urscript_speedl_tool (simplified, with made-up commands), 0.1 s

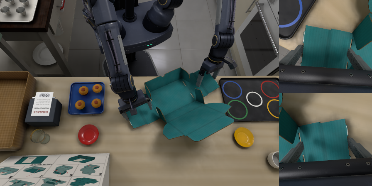R 33 832 276, 31 93 -20, -90 21 -38, 110. L 381 832 453, -2 93 -37, -84 -21 -49, 110. Base. Camera 875, 4 91 41, 100 -5 0

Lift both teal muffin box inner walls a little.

right: speedl(in_tool([0.015, -0.064, -0.090, 0.02, -0.45, -0.09]), a=5)
right: rq_move(0)
left: speedl(in_tool([0.019, 0.069, -0.092, 0.00, -0.43, 0.09]), a=5)
left: rq_move(0)
set_base([0.000, 0.000, 0.00])
